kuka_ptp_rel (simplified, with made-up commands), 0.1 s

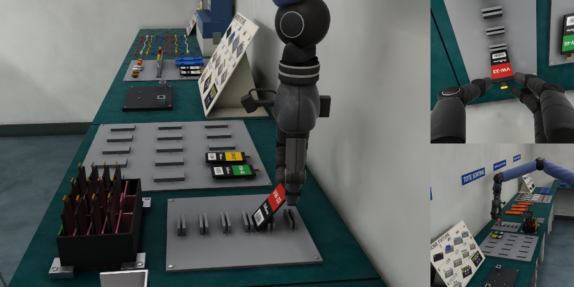R joints 115 48 -125 91 -72 16 63, 829 -440 80, 2 2 -100, 39 92 2, 37, tips 0 -31 176, 15 31 179, -15 26 177. Torso joints 593. Camera 536 -1006 416, 25 89 -39, 96 -27 0

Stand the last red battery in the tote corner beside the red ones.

PTP_REL {A1 0.77, A2 1.11, A3 0.47, A4 2.29, A5 -0.80, A6 -0.40, A7 1.05}
GRIP(21.9)
